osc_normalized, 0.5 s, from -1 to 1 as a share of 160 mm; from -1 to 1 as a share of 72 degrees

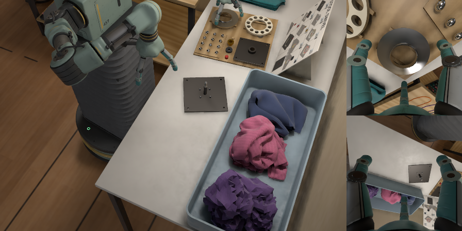R 443 -181 1117, 0 0 -100, 0 100 0, 142, tips 0 -82 147, 71 41 147, -71 41 147. L 395 498 837, 0 0 -100, -6 -100 0, 142, tips 0 82 147, 71 -41 147, -71 -41 147. Base. Camera 1000 -848 2110, -32 45 -83, 83 55 -2

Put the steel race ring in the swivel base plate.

[0.000, 0.000, 0.000, 0.000, 0.000, 0.000, -1.00, 0.000, 0.000, 0.000, 0.000, 0.000, 0.000, 0.000, 0.000, 0.000, -0.013, 0.017, -0.110, 0.000, 0.000, 0.000, -1.00, 0.000, 0.000, 0.000, 0.000, 0.000, 0.000, 0.000, 0.000, 0.000, 0.000, 0.000, 0.000]
